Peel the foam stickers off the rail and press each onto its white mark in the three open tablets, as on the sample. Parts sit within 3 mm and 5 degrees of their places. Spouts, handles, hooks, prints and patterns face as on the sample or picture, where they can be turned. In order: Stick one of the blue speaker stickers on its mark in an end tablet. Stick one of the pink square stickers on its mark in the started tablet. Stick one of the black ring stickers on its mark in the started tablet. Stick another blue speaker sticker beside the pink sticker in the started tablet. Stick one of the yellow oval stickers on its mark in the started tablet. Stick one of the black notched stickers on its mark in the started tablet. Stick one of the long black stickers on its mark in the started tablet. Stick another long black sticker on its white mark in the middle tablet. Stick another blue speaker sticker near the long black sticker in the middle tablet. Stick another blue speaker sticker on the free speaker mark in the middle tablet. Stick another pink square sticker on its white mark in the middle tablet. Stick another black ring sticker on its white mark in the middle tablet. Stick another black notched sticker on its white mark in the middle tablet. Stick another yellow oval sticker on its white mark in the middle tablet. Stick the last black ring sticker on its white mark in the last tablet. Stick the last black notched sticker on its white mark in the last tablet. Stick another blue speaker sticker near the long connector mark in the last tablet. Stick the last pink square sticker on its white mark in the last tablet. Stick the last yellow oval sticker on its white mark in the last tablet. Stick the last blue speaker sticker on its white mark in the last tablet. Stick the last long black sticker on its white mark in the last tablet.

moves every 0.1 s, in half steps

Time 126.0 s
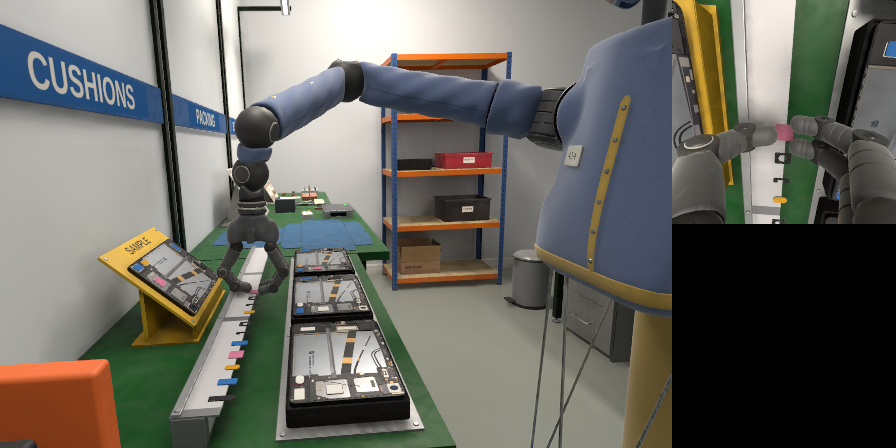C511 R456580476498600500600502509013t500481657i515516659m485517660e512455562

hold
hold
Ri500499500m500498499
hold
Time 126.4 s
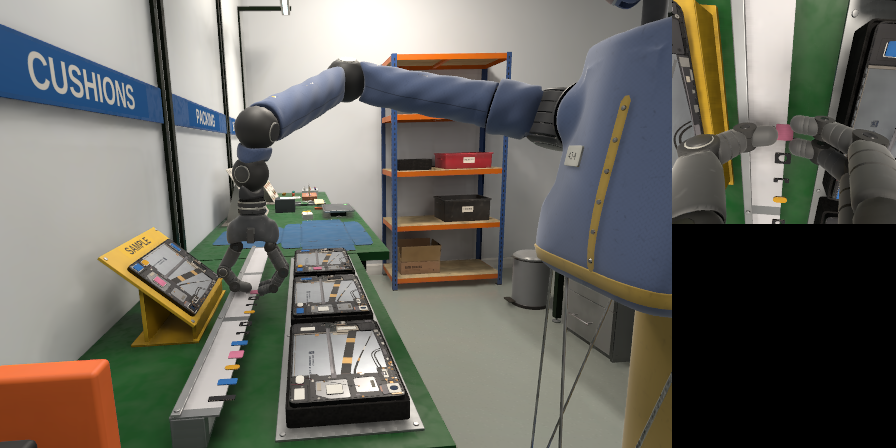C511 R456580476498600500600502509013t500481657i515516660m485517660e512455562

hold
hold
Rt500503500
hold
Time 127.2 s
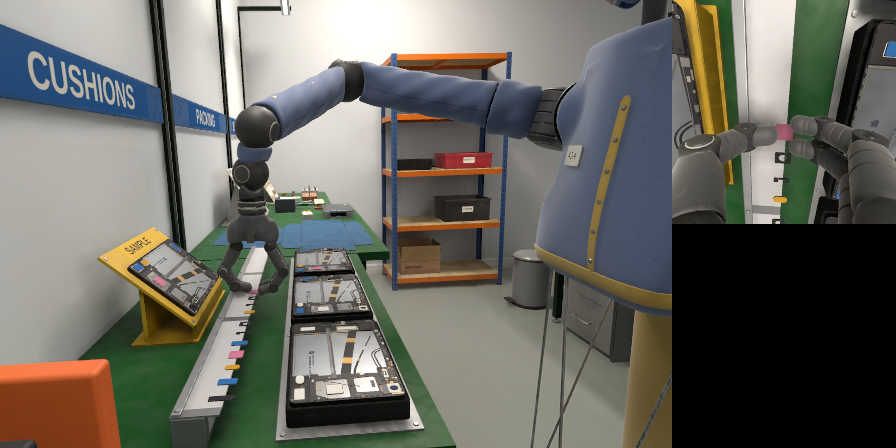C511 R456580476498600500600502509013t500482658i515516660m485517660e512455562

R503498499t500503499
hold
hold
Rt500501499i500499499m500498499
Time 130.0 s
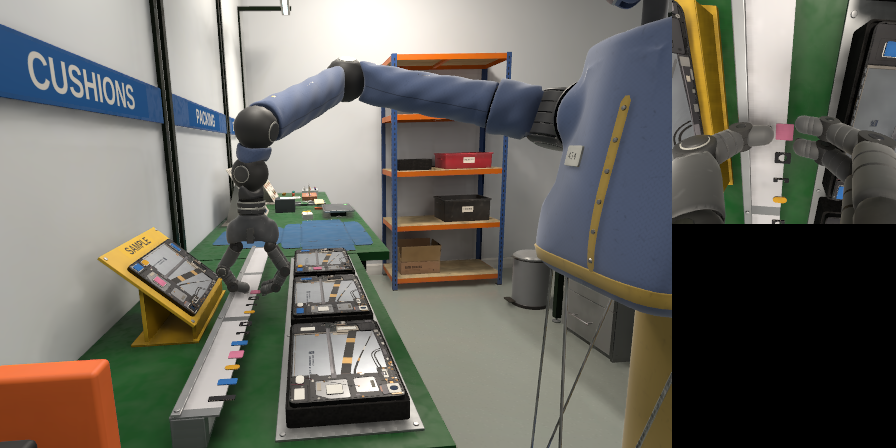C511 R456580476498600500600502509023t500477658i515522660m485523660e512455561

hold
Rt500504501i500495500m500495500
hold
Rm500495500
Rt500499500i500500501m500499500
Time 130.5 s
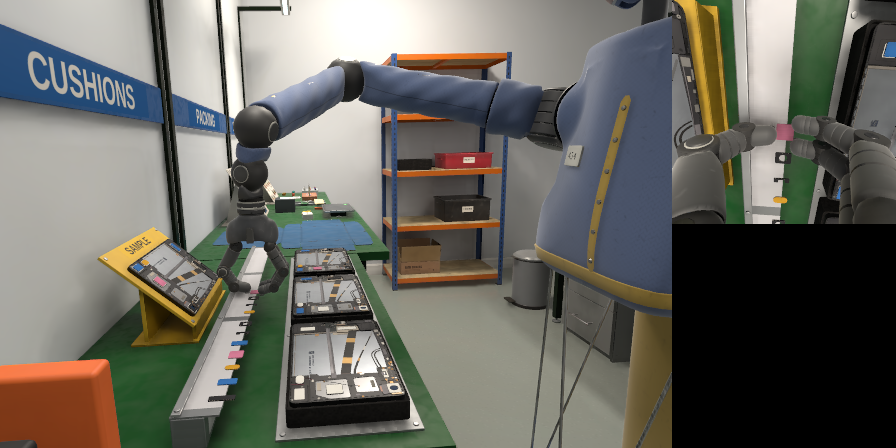C511 R456579476498600500600502509015t500480658i515518660m485518660e512455561

Rt500501499i500499499m500499499
Rt500502499i500498499m500498499
hold
hold
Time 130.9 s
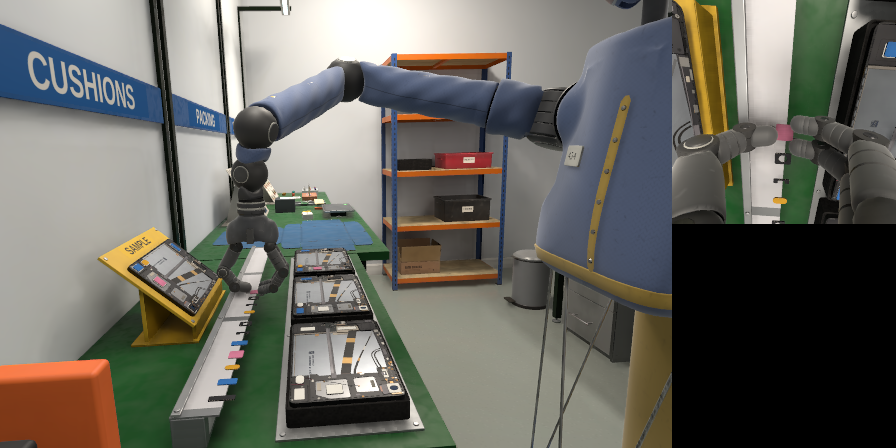C511 R456580476498600501600502509013t500481657i515516659m485517659e512455561

Ri500499500
Ri500499500
Rt500502500m500498500
Ri500499500
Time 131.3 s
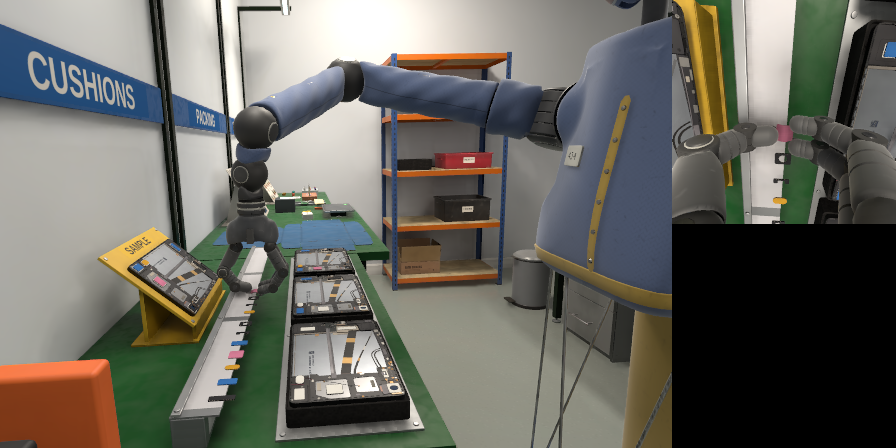C511 R456580476498600501600502509011t500482657i515515659m485516659e512455561

Ri500499500
Rm500499500
hold
Rt500500501
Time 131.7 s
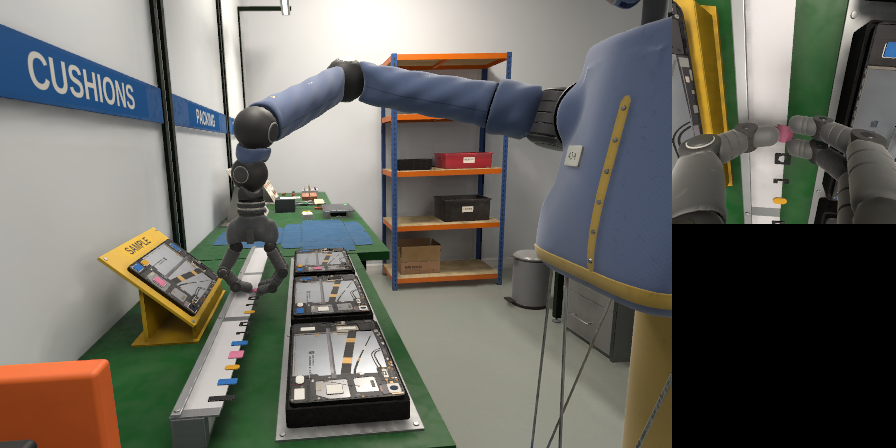C511 R456580476498600501600502509009t500483657i515515659m485515659e512455561

Ri500501500
Rm500501500
hold
R503498499t500499501
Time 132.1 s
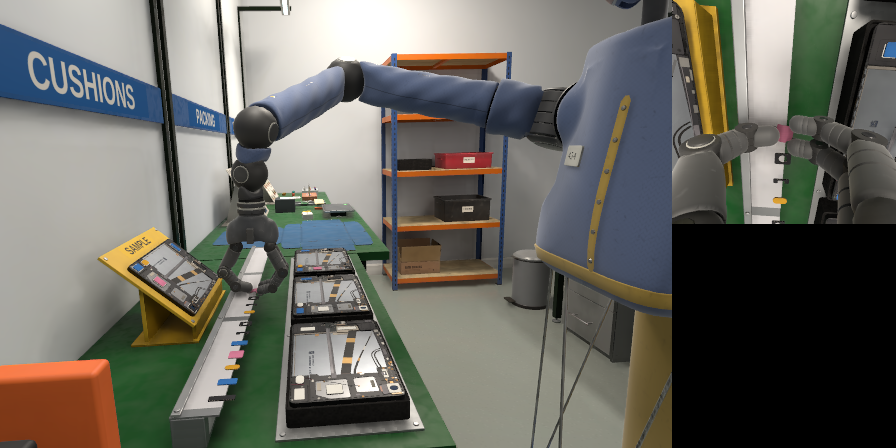C511 R456580476498600501600502509010t500483657i515515659m485515659e512455561

R503494499
R503488499
R501484498i500501501
R507482494500506500500
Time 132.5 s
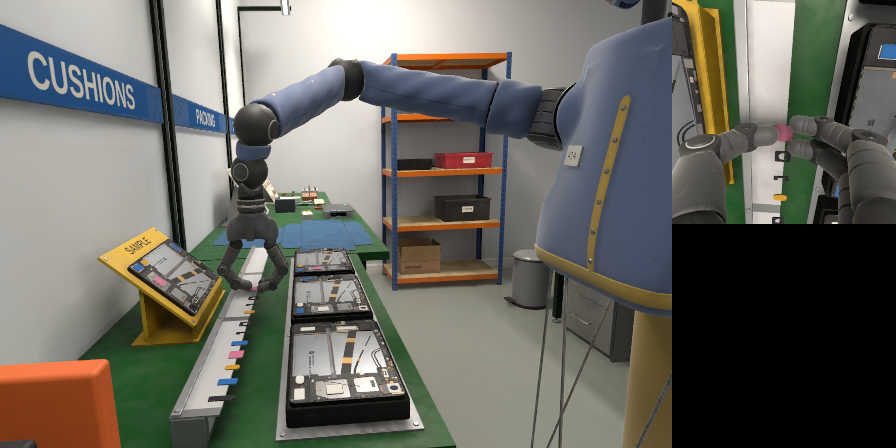C511 R456578476498600501600502509011t500482658i515516659m485516659e512454561

R517480490500516500500
R532478480500534500500
R550482471500558500500e498506499
R562486462500572500500e497508497
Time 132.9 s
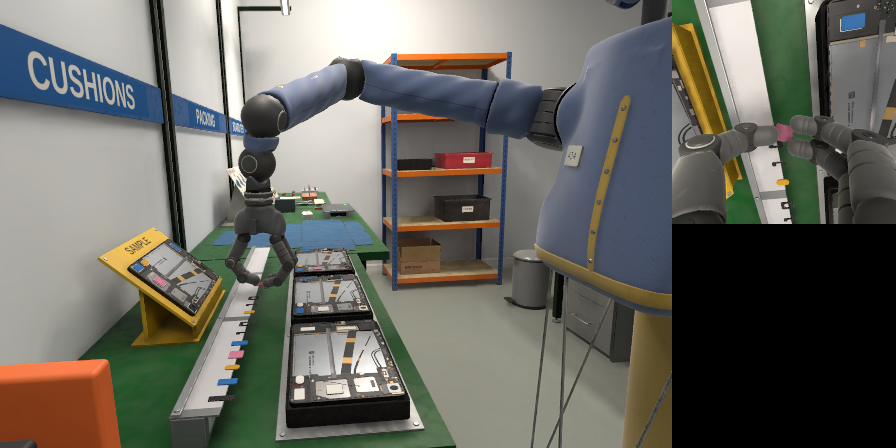C511 R463574472498600501598502482011t500482658i515516660m485516659e513454562

R565488461501574498500e494512493
R565490461499574497500e492518493
R565494461499576497500e491522494
R564496463498576499500e492518488
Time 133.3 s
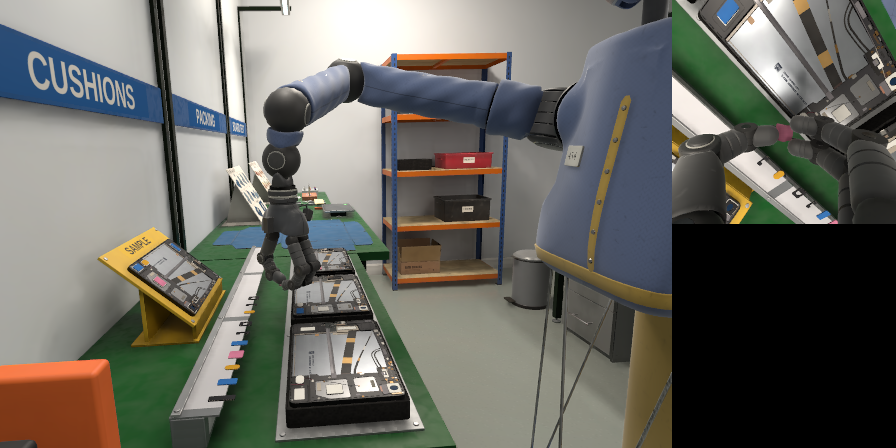C511 R477573464499600501572501431011t500482658i515516660m485516659e512456561

R564496463500574500500
R565496461499576497500
R562496464499572497500e492514488
R544496475500552500500e497490486
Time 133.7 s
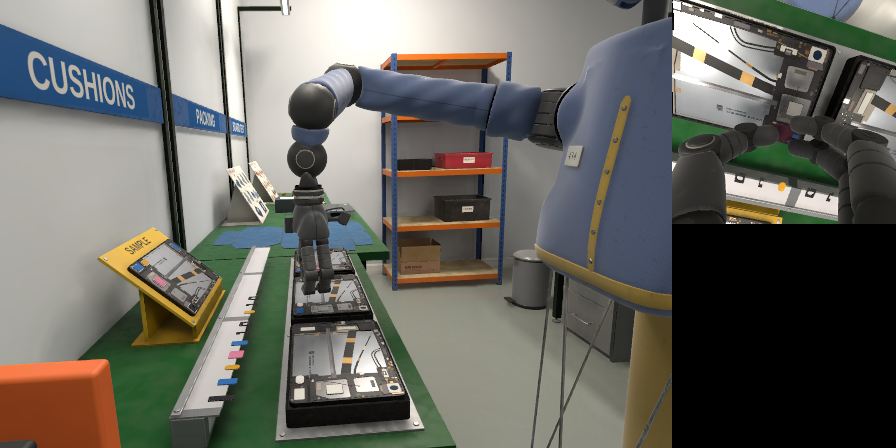C511 R491572456500600501523501403011t500482658i515516660m485516659e510459557

R528496483500530500500e501474486
R513496490499514497500e502482494
R503498497
R500500500500500500500
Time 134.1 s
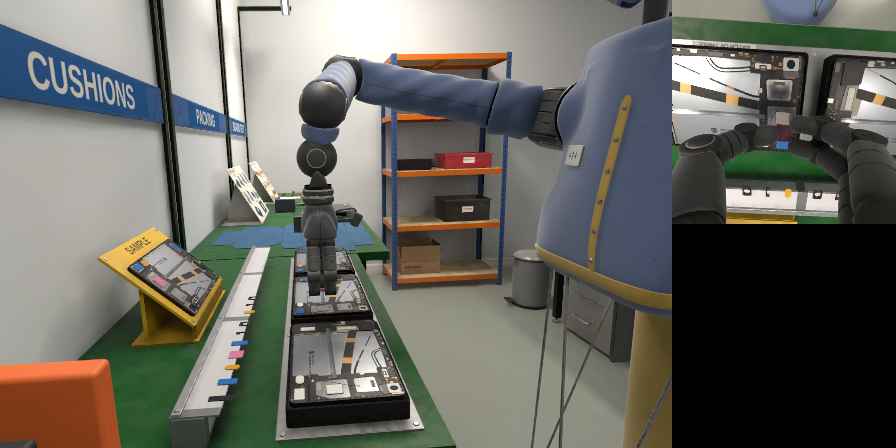C511 R494572454500600501509501400011t500482658i515516660m485516659e510455555

hold
hold
hold
hold
R504504500e501498503
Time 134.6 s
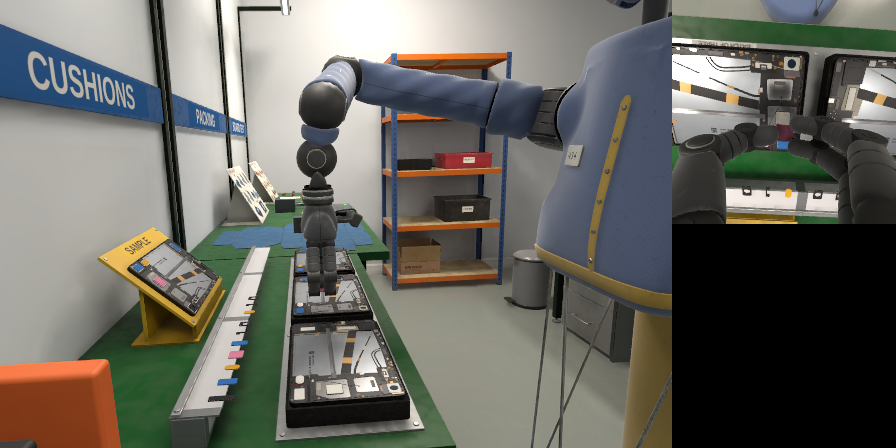C511 R494572454500600501509501400011t500482658i515516660m485516659e510455555

R506514500500498500500e502492501
R506520500e501488496
R504524501500498500500e500496500
R504522501e498510506
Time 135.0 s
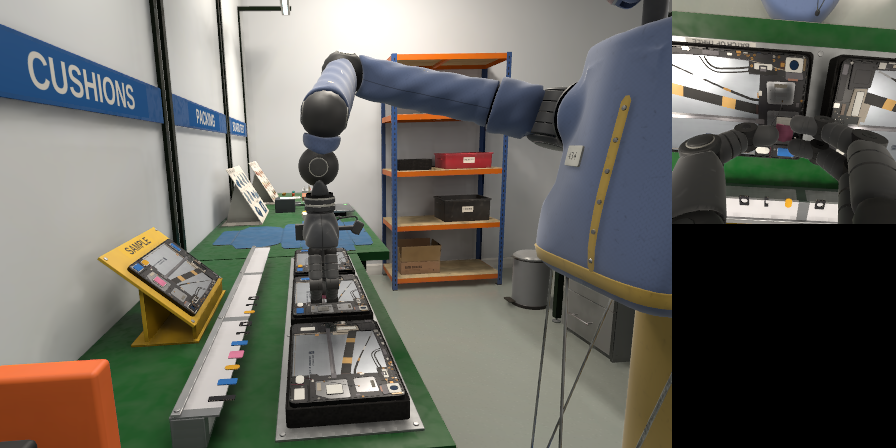C511 R495577455500600501510501401011t500482658i515516660m485516659e510452554

R504518500e497514507
R503512499
R503506499
hold
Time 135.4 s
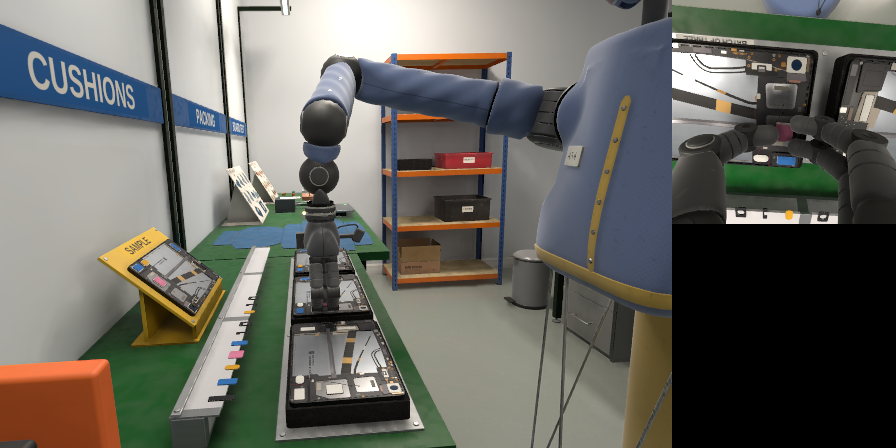C511 R495580455500600501511501401011t500482658i515516660m485516659e509454553

hold
hold
hold
Rm500501500
Rt500499501i500501500m500502501
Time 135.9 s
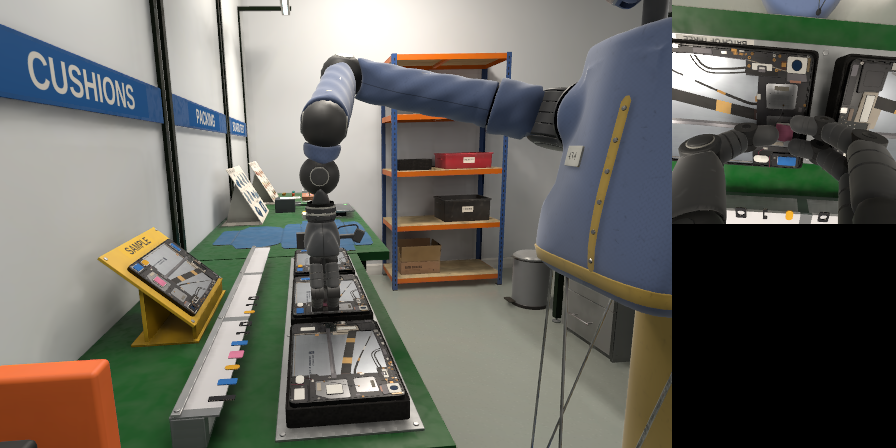C511 R495580455500600500511500401012t500482658i515516660m485516659e510454553

hold
hold
hold
R501500498
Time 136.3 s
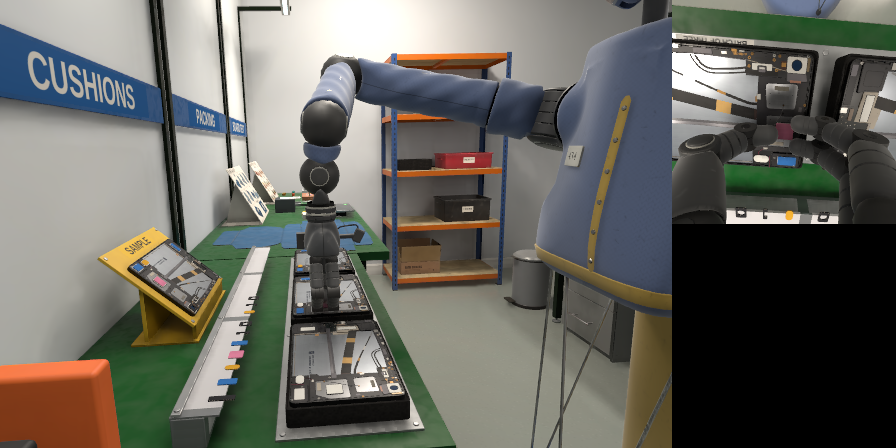C511 R495580455500600500511500401013t500482659i515517660m485517660e510454553

R499502497497500501500
R499504497
R501504498500500500500
hold
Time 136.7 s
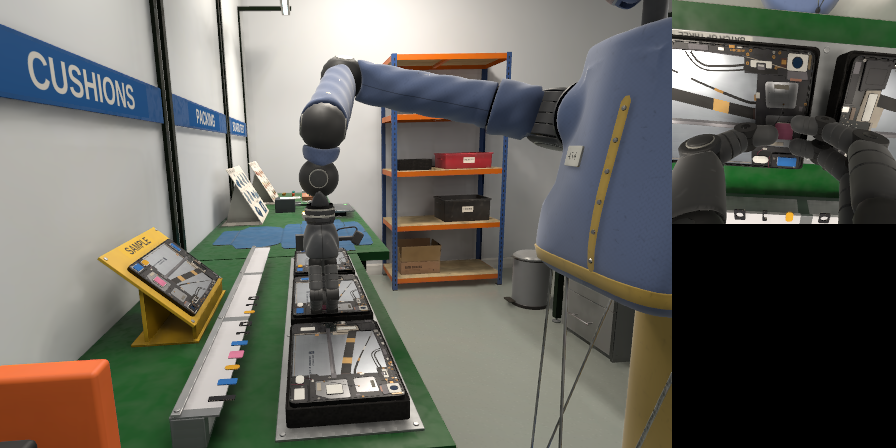C511 R494581455500600500511500401013t500482659i515517660m485517660e509455554

R503500497
Rt500499500
hold
hold
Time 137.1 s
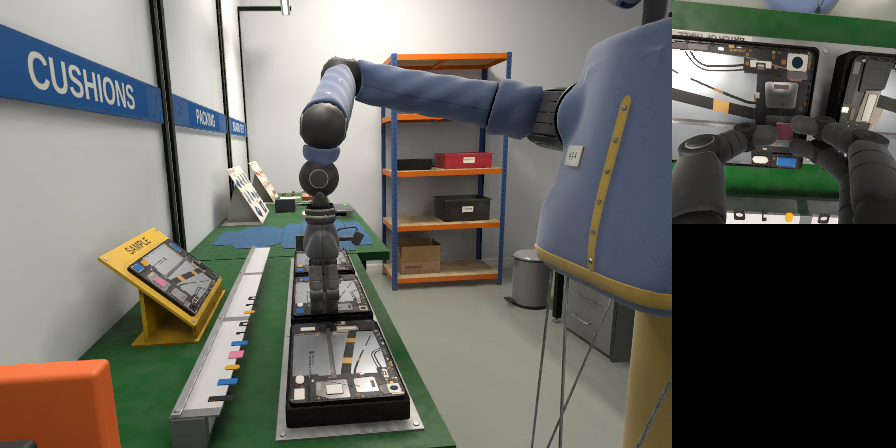C511 R495581455500600500511500401013t500481658i515517660m485517660e509455554

Rt500497500i500503500m500503500
Rt500496500
Ri500503500m500503500
Rm500503501
Rt500499501i500502501
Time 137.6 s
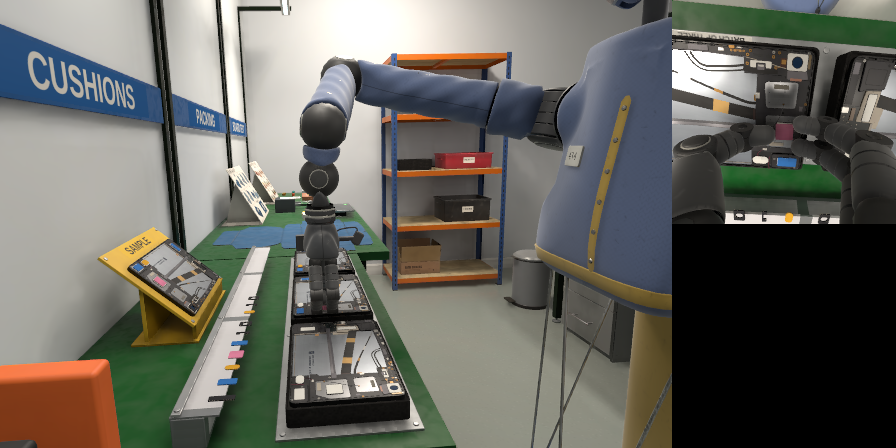C511 R495581455500600500511500401020t500478658i515520660m485520660e509455554

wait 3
Rm500501500
Rt500500501
Rm500500501
Rm500499500
R503498499t500497501i500503501m500502500
R503494499t500496501i500504501
R503490499m500502500
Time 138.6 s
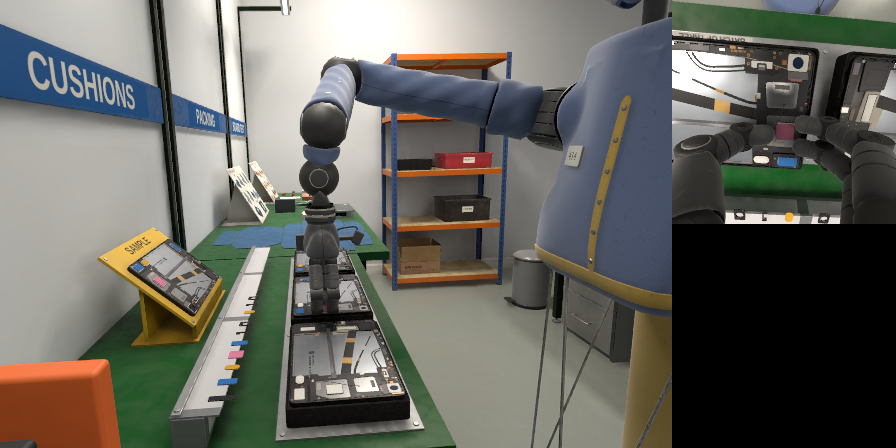C511 R495581455500600500511500401024t500476659i515522661m485522660e509455554

Rt500499500i500501500
Ri500499499
R501498498t500501499
hold
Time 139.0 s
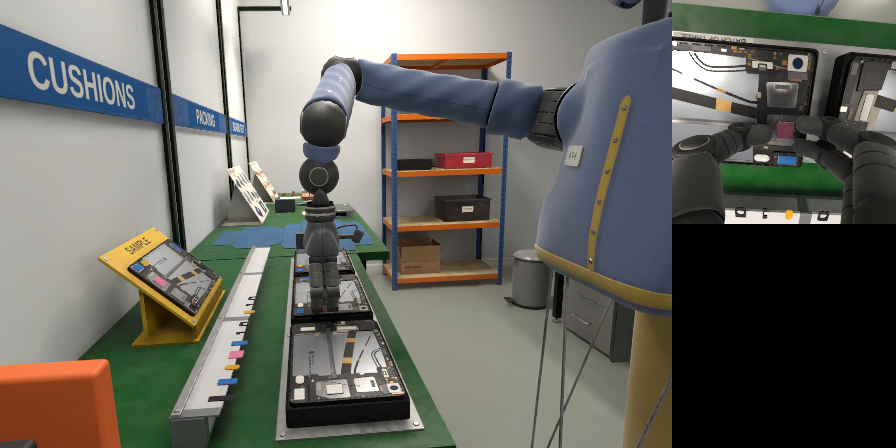C511 R495580455500600500511500401025t500475659i515523660m485523660e510455554

hold
R501496496t500502500i500498500m500498500
R500496496t500505500i500495500m500495500
Ri500495500m500495500
Rt500504500i500495500m500495500
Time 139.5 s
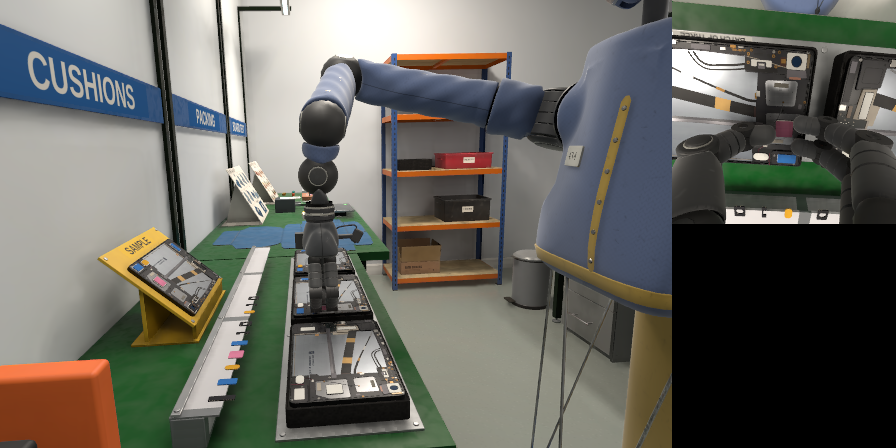C511 R494580454500600500511500401017t500480659i515519660m485519660e509455554

R503500499t500503500i500495500m500495500
R503502499t500503500i500495500m500495500
R503504499t500503500i500495500m500495500
R503508499t500504500i500495500m500495500
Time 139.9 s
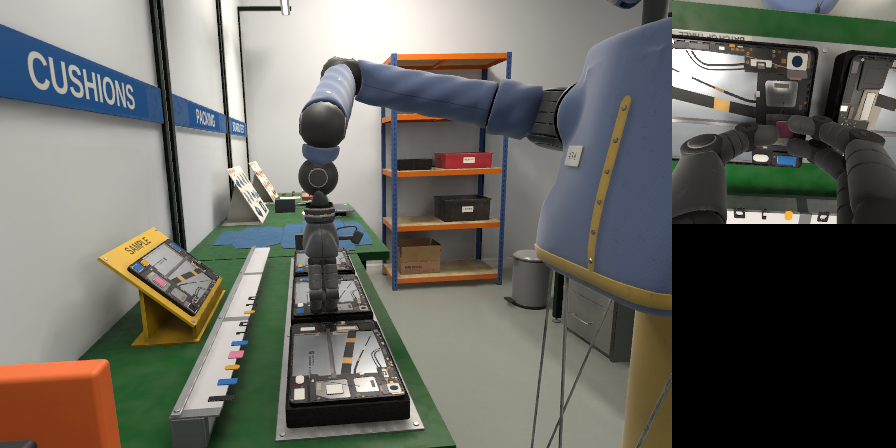C511 R494581455500600500511500401008t500483659i515513660m485513660e509455554

R503516499t500504500i500495500m500495500
R503520499i500495500m500495500
R502508501t500503501
R502494501i500501501
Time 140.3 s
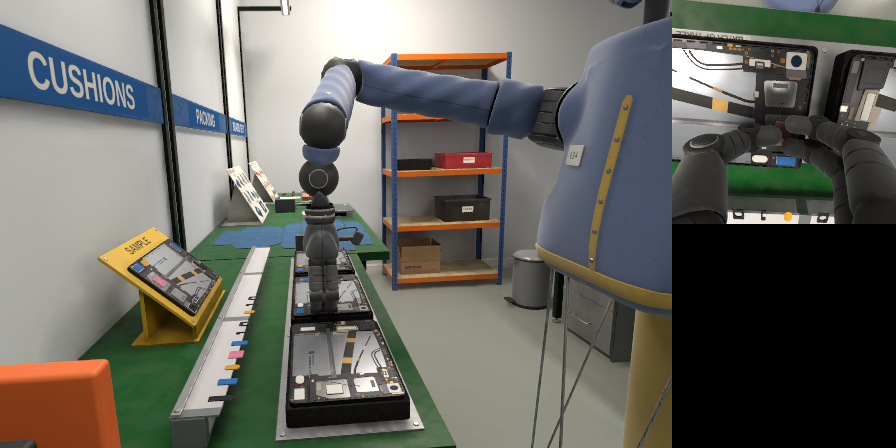C511 R494581454500600500511500401000t500486658i515510660m485508660e509456554

R503492499t500504501
R503492499t500504500e502492501
R503494503t500501499i500498499m500499499
R503498510t500500499i500496499m500498499
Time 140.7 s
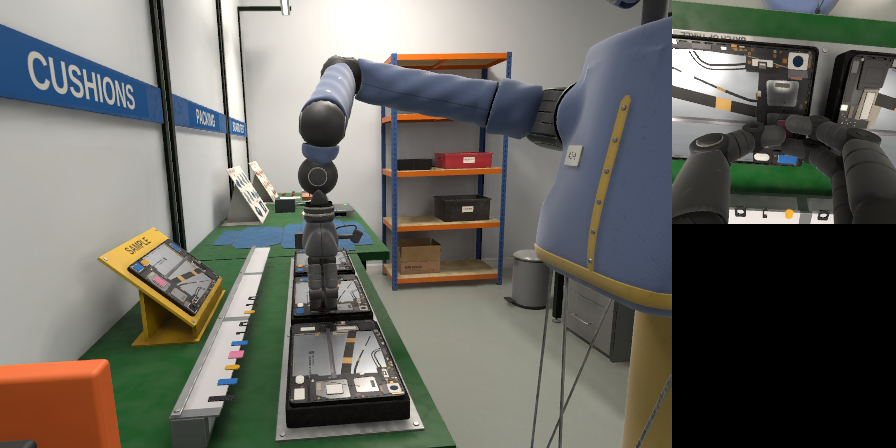C511 R494580455500600500511500401000t500490658i515511660m485507660e510454554

R502508507
R499512502m500499500
R501500498
R501492498
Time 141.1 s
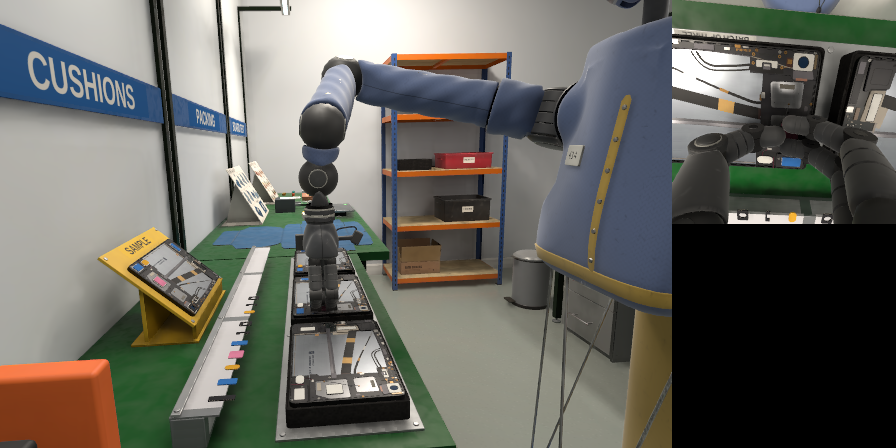C511 R494581456500600500511500401000t500490657i515507659m485505659e510455555

R501490498
R503490497
R506496485
R503500475
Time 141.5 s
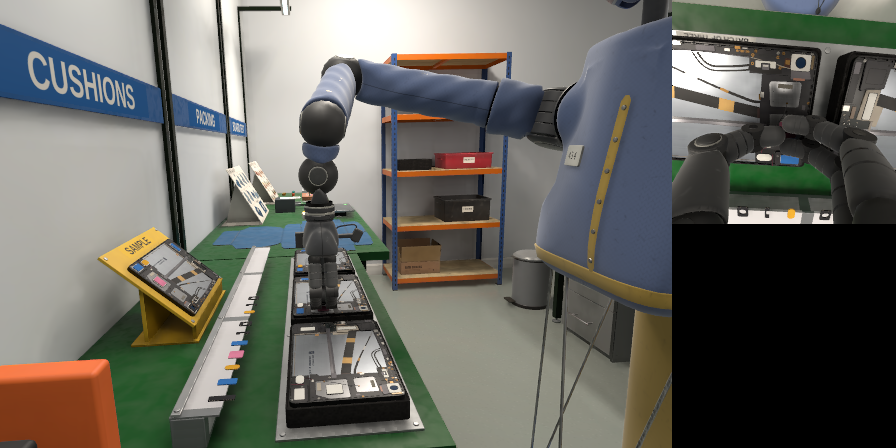C511 R494580455500600500511500401000t500490658i515507659m485506659e510455554

R504508480
R503514493
R503510499
hold
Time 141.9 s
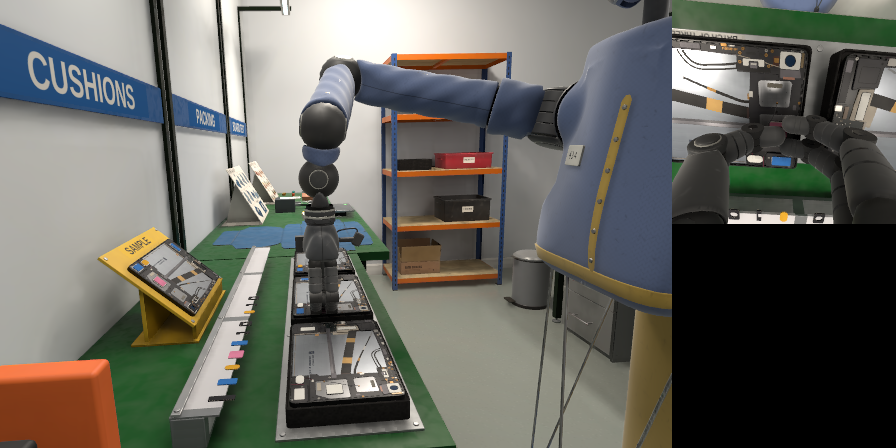C511 R494581453500600500511500401000t500490657i515507659m485505659e509456552

R503510499
hold
R503508499
R503496499t500498501i500503501m500503501
R502486501500498500500t500493502i500509502m500510502
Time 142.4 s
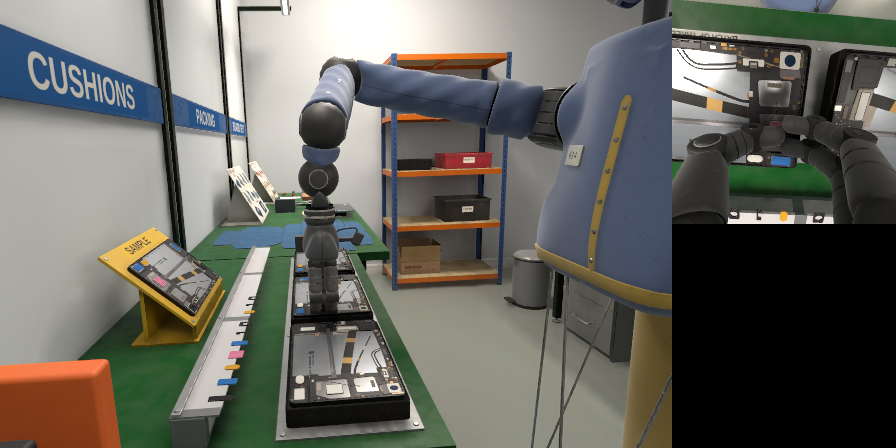C511 R494581453500600500511500401000t500489657i515508659m485507659e509456552

R499480502500490500500t500490501i500512501m500514501e507484505
R495478502500478500500t500491501
R486482503500458500500i500506500
R476486507499440502500
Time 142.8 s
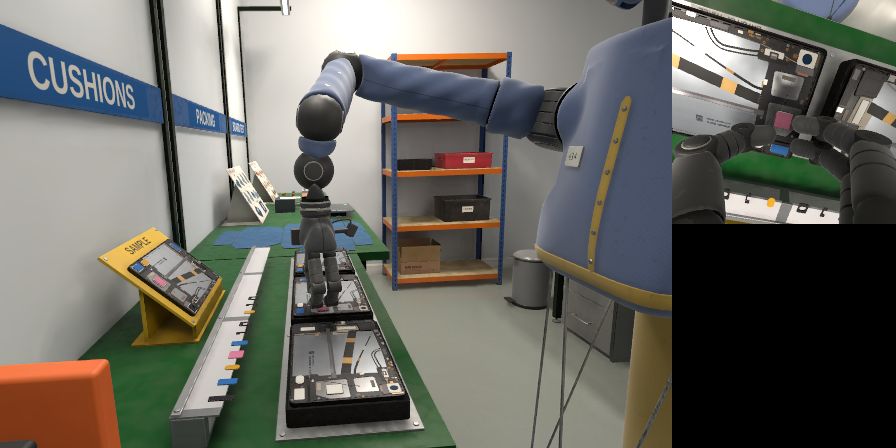C511 R492577454500600500535500406018t500479658i515519660m485519660e510452552

R470488510499428502500i500501500e507480503
R468488511499420502500e507476498
R466488510501414503500e506478500
R466490510499414502500e506482500
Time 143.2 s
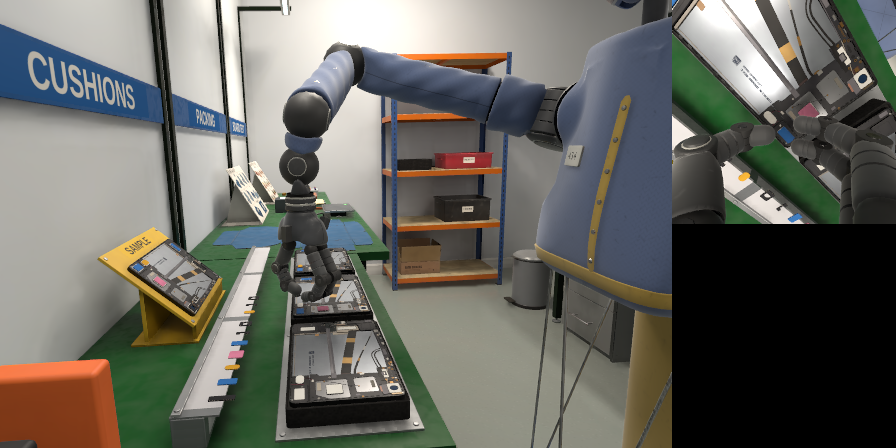C511 R484576456500600499583500445019t500478659i515520660m485520660e512447553

R465492512499416502500e507482498
R468492511499414502500e506482496
R467494513499414502500e505482493
R466492510499416502500
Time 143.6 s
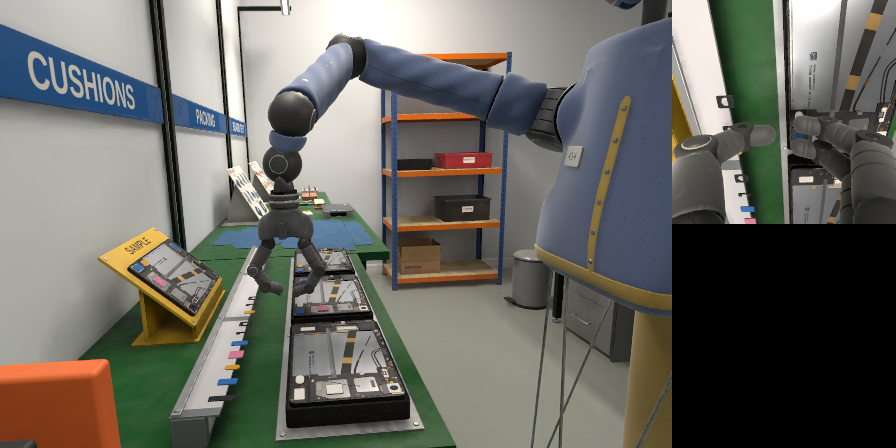C511 R476575459500600498600500507019t500478659i515520660m485520660e513441552

R468494511499416502500
R468496511499414502500e503480482
R466496510501414503500
R466496510499414502500
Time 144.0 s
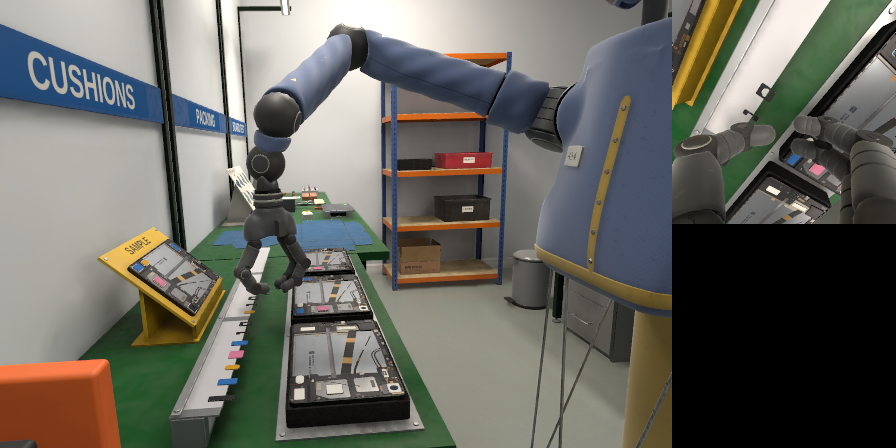C511 R468574462501600498574500567019t500478659i515520660m485520660e514436548

R465496512500414500500
R465496512500414500500e501478466
R468498509500416500500e497492475
R470498510501424503500e489524500
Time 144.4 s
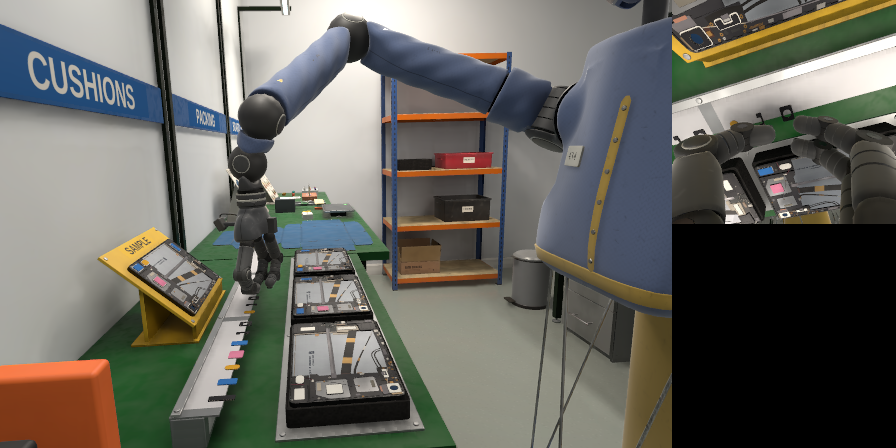C511 R460574465503600499518500598019t500478659i515520660m485520660e515432543

R477500508499440502500e483546515
R487500506500460500500e484546517
R493498502502478501500e489534511
R501498498502490501500
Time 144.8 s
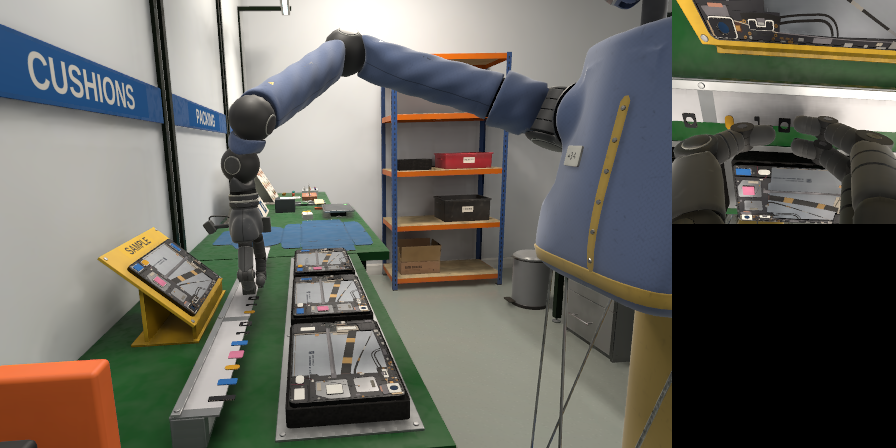C511 R457575466503600500491500600019t500478659i515520660m485520660e512440546

hold
R501496496
R501498498
hold
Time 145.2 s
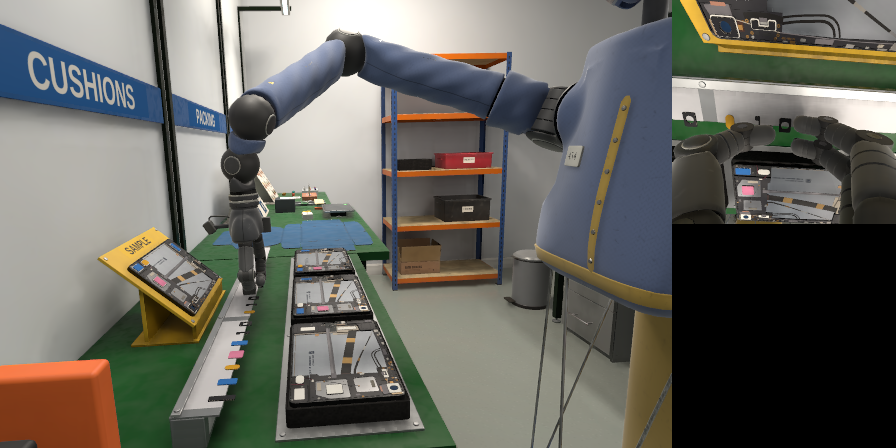C511 R457575466503600500490500600019t500478659i515520660m485520660e512440546

hold
R503504499
R503514499500502500500
R502518501
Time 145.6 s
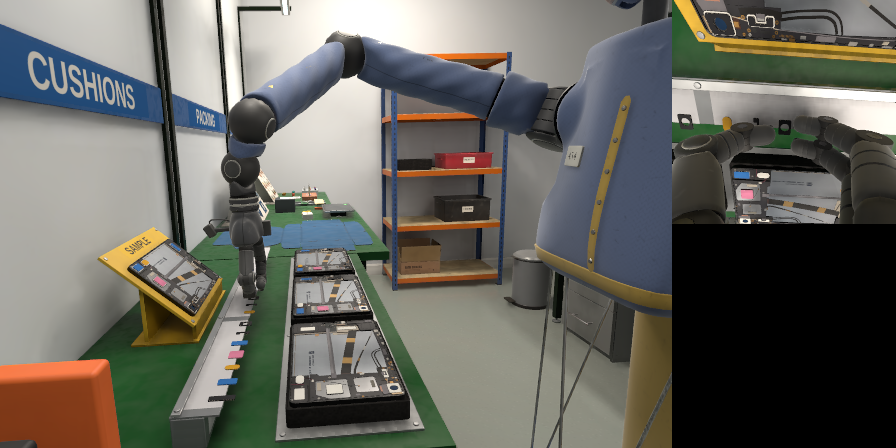C511 R457577466503600500491500600019t500478659i515520660m485520660e512441546

R502516501
R503510499
R503506499
hold
hold
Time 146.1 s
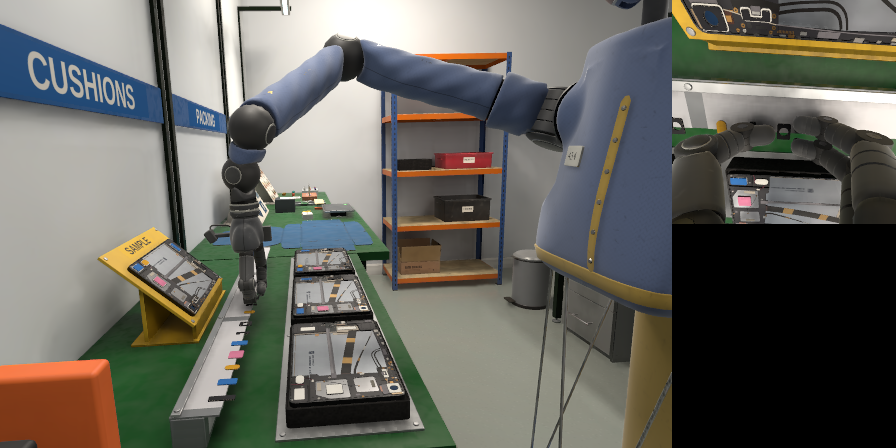C511 R457579466503600500491500600019t500478658i515520659m485520660e511443546

R501500498t500505500i500496501m500495500
hold
Rt500505500i500496501m500495500
Rt500503500i500496500m500495500
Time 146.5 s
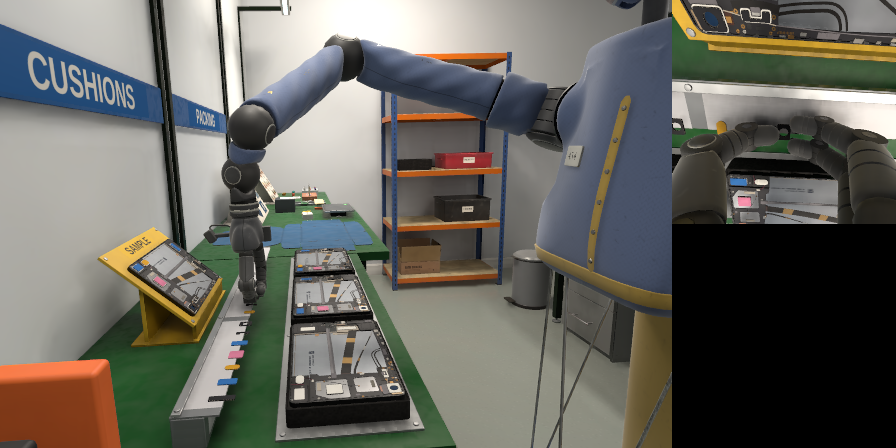C511 R457579466503600500491500600010t500483659i515516660m485515660e511443546

Rt500498500i500496501m500499500
Rt500499500i500499500m500499499
Rt500501499m500498498
Rt500502499i500499500m500498499
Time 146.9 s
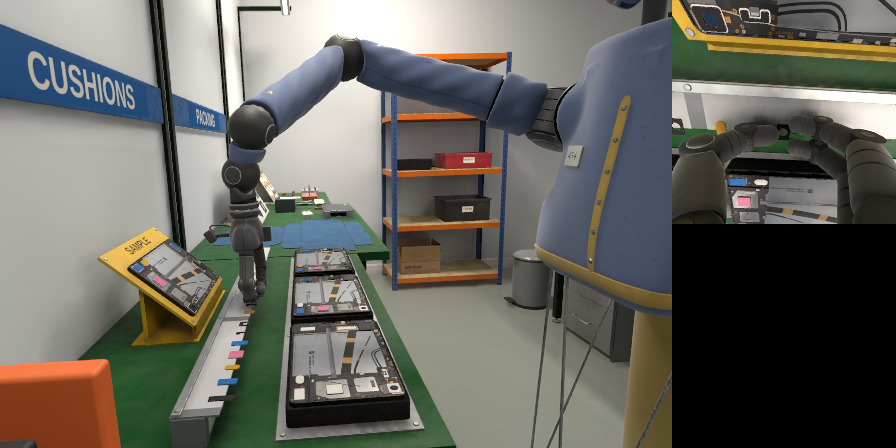C511 R457579466503600500491500600010t500482658i515515659m485515660e511443546

R503496497i500499500
R503488497
R508480497500504500500
R522476494500516500500
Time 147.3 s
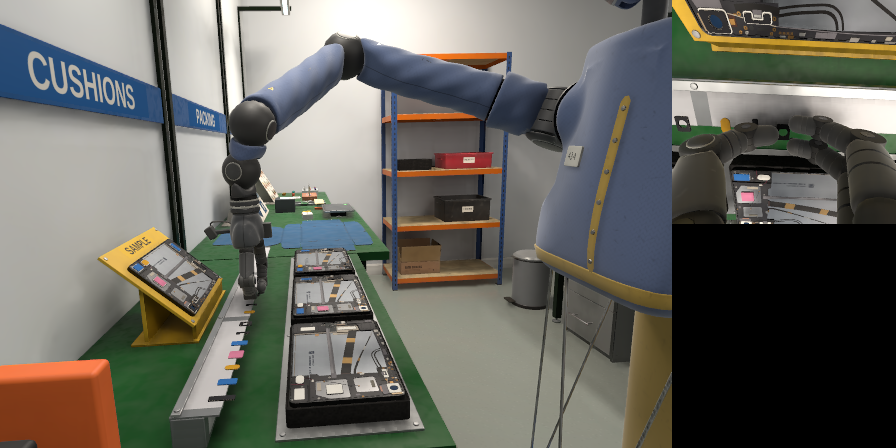C511 R458577466503600500494500600010t500482658i515515660m485515660e511442546

R545478490500532500500e502514527
R571482483500552500500e503522540
R588486479500566500500
R592488479502570501500
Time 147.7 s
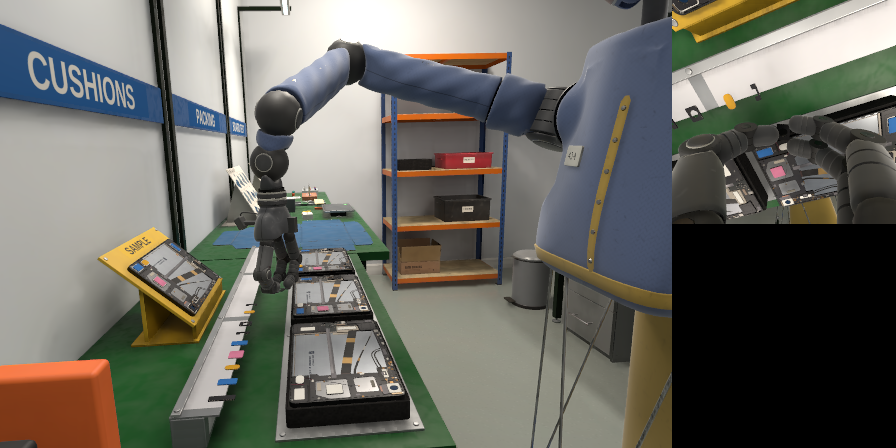C511 R474573462502600499536500593010t500482658i515515660m485515660e513444554

R592492479502570501500
R591494478500570500500e500514515
R591494478500570500500e499512508
R591494478501570498500e497514503
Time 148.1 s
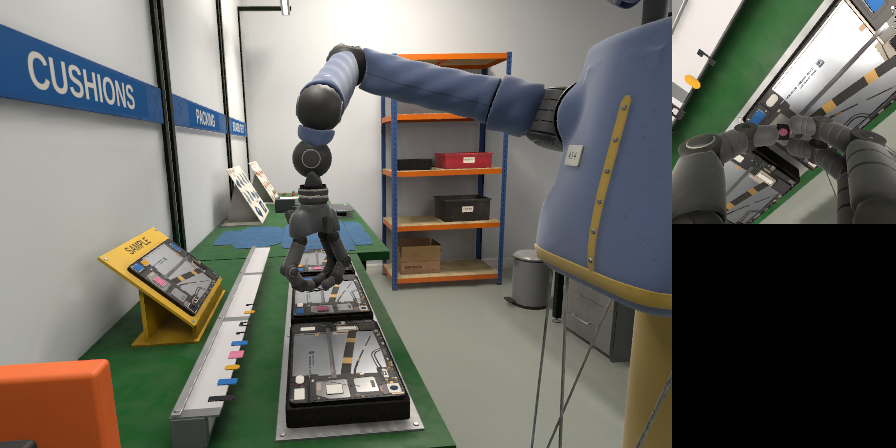C511 R494572458499600499579501561010t500482658i515515660m485515660e513447557

R591496478501570498500e495514496
R591496478501570498500e493512491
R582498479501562498500e492510488
R558498484501544498500
